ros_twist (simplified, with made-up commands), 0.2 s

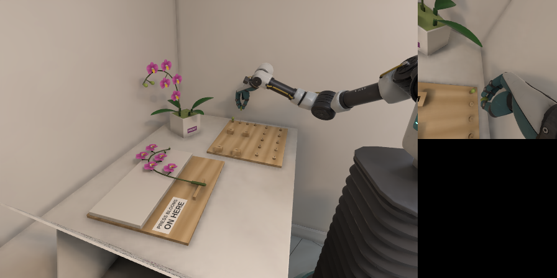R 533 -622 912, 0 -1 -100, 78 -63 1, 5, tips 15 36 124, 24 57 125, 5 57 125, -10 42 57, -22 41 51. Base. Camera 502 583 1333, 15 -87 -46, -98 -18 2

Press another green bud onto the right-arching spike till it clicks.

twist: {linear: {x: -0.007, y: 0.005, z: 0.190}, angular: {x: 0.02, y: 0.03, z: -0.36}}
gripper: {position: 0.000}
thumb: {thumb_x: 0.000, thumb_y: 0.000, thumb_z: 0.000}
index: {index_x: 0.000, index_y: 0.000, index_z: 0.000}
middle: {middle_x: 0.000, middle_y: 0.000, middle_z: 0.000}
ring: {ring_x: -0.005, ring_y: 0.005, ring_z: -0.004}
little: {little_x: 0.000, little_y: 0.000, little_z: 0.000}
cmd_vel: {linear: {x: 0.000, y: 0.000}, angular: {z: 0.00}}
